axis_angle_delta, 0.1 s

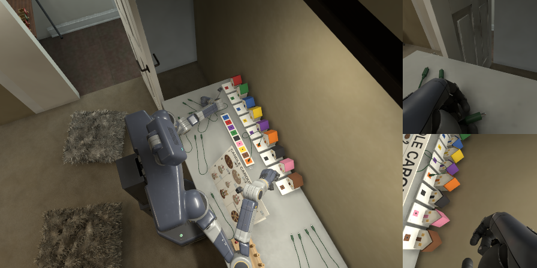R 498 -215 353, 56 -32 -76, 50 87 -1, 12, tips 17 28 106, 17 66 108, 6 44 74, -10 40 66, -21 39 60. L 466 574 4, 31 35 -88, 74 -67 0, 11, tips 17 -28 106, 18 -65 108, 6 -44 74, -10 -40 66, -21 -39 60. Base. Camera 69 -425 1607, 14 43 -89, 93 -37 -3

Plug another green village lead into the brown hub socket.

right position: 0.0 0.0 0.0; rotation: 0.40 -0.91 -0.05 0.1; gripper: 1.2; thumb: -0.1 0.0 0.0; index: 0.0 0.0 0.0; middle: 0.0 0.0 0.0; ring: 0.0 -0.1 0.0; little: 0.0 0.0 0.0
left position: 0.2 0.3 -0.8; rotation: -0.31 -0.84 -0.45 0.2; gripper: 1.1; thumb: 0.0 0.0 0.0; index: 0.0 0.0 0.0; middle: 0.0 -0.1 0.0; ring: 0.0 0.0 0.0; little: 0.0 0.0 -0.1
base: 0.0 0.0 0.0
